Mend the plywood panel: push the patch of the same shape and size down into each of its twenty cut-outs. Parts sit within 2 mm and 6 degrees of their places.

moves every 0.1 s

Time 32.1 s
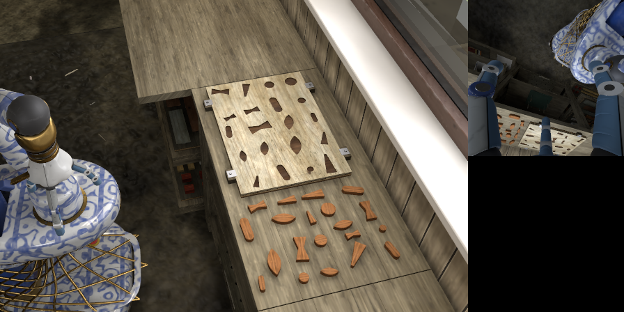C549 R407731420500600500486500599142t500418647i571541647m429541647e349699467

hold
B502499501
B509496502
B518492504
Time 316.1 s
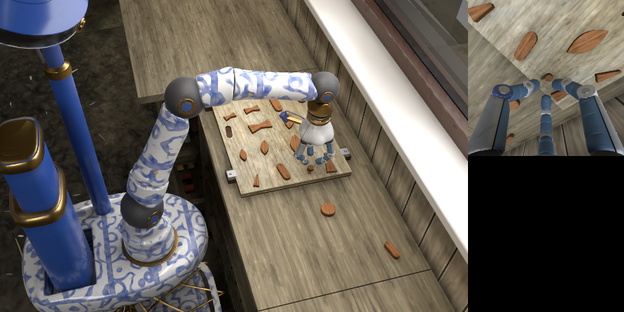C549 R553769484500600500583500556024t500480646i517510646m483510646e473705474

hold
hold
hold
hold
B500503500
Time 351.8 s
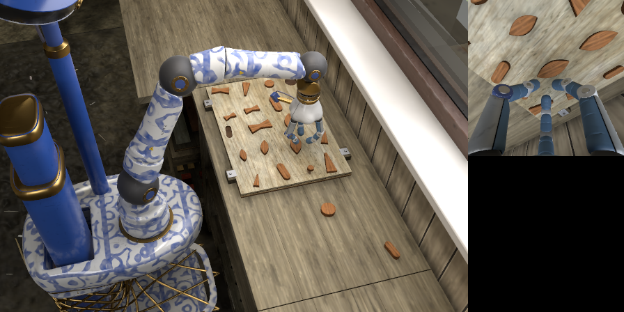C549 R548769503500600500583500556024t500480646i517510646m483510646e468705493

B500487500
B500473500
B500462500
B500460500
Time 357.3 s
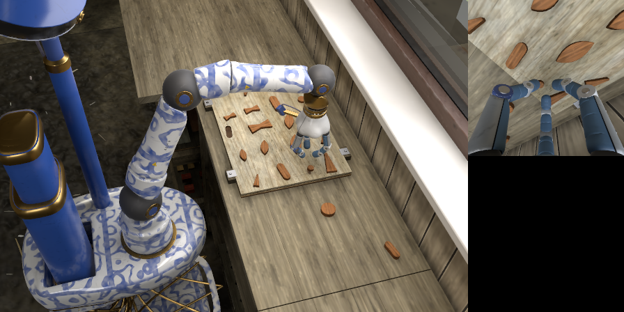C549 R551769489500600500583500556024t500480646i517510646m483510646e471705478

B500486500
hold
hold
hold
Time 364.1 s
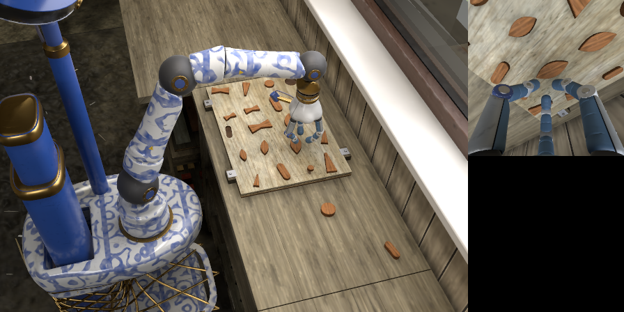C549 R547769504500600500583500556024t500480646i517510646m483510646e467705493

B500498500
B500490500
B500476500
B500464500
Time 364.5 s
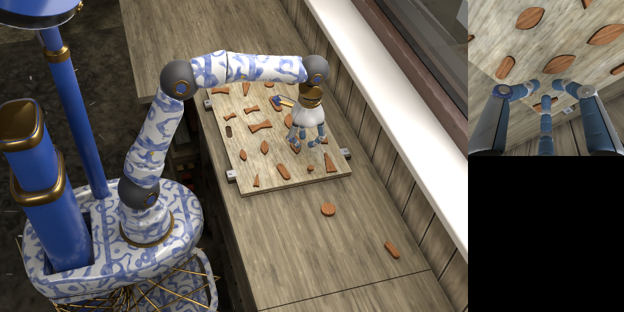C549 R549769498500600500583500556024t500480646i517510646m483510646e469705488

B500460500
B500466500
B500480500
hold
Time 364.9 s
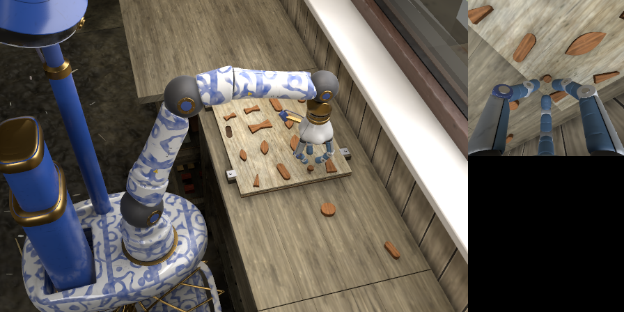C549 R552769485500600500583500556024t500480646i517510646m483510646e472705475

hold
hold
hold
hold
hold
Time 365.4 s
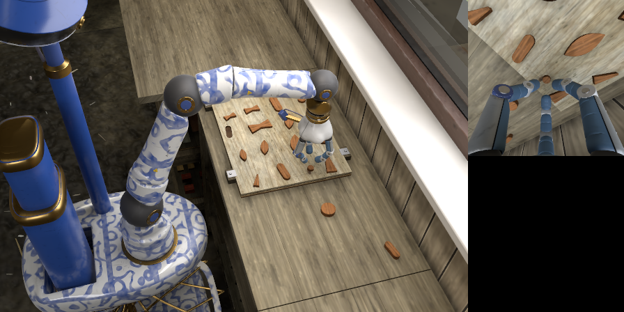C549 R552769486500600500583500556024t500480646i517510646m483510646e472705475

B500504500
B500513500
B500526500
B500535500
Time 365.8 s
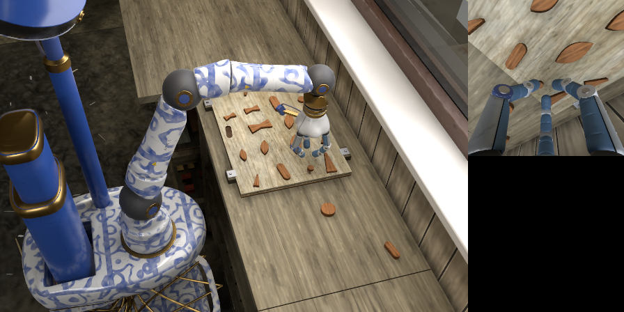C549 R551769491500600500583500556024t500480646i517510646m483510646e471705480

B500536500
B500530500
B500518500
hold
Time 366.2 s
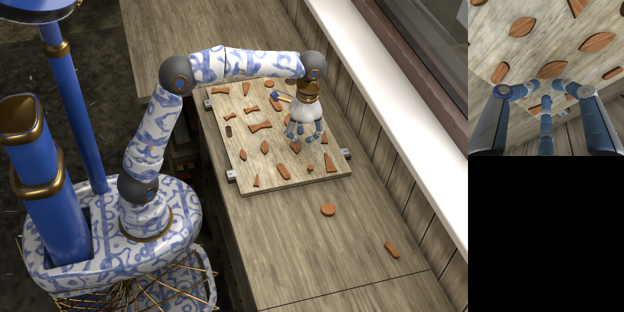C549 R547769504500600500583500556024t500480646i517510646m483510646e467705493

hold
hold
hold
B500499500
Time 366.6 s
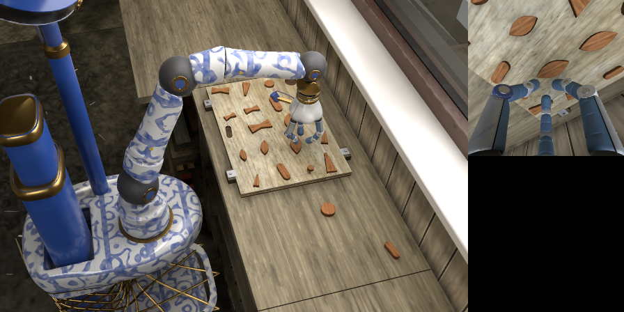C549 R547769504500600500583500556024t500480646i517510646m483510646e467705492

B500492500
B500479500
B500466500
B500460500
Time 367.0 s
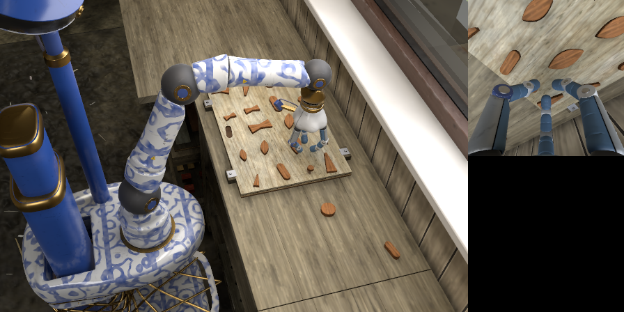C549 R550769496500600500583500556024t500480646i517510646m483510646e470705485

B500465500
B500477500
hold
hold
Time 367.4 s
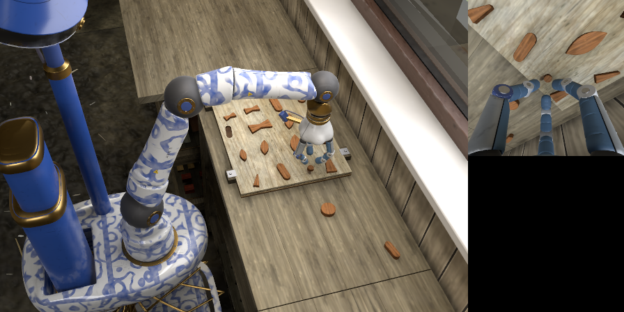C549 R552769485500600500583500556024t500480646i517510646m483510646e472705474

hold
hold
hold
hold
B500502500
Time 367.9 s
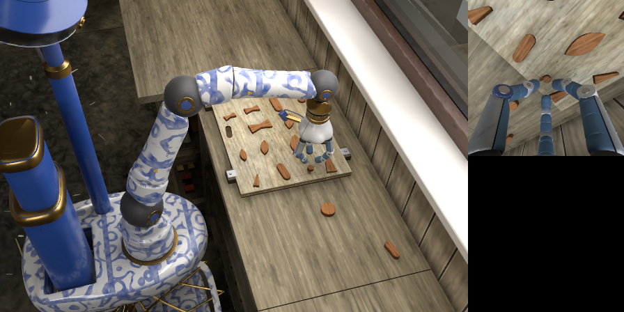C549 R552769486500600500583500556024t500480646i517510646m483510646e472705475

B500511500
B500524500
B500534500
B500537500
